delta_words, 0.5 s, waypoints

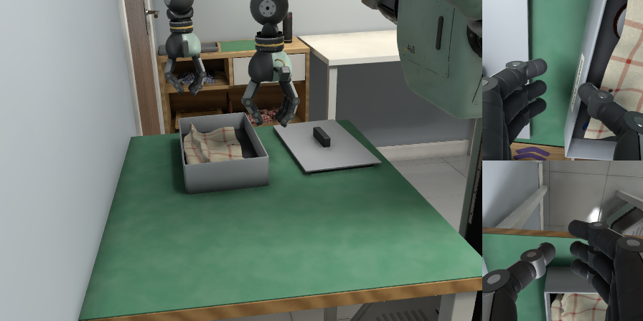R -163 336 1255, -1 100 -1, 97 1 24, 14, tips 0 -16 145, 23 15 147, 0 15 147, -23 15 147. L 49 340 993, -1 100 0, -98 -1 -21, 32, tips 0 25 145, 23 -24 147, 0 -24 147, -23 -24 147. Base. Camera 449, -2 41 91, 100 4 0

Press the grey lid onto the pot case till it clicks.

R left 5 away 34 tipaway 0 open 1i500499500m500500500r500500500 L right 101 down 11 away 62 ccw 2 close 1t500500500i500500500m500500500r500500500 B500500500
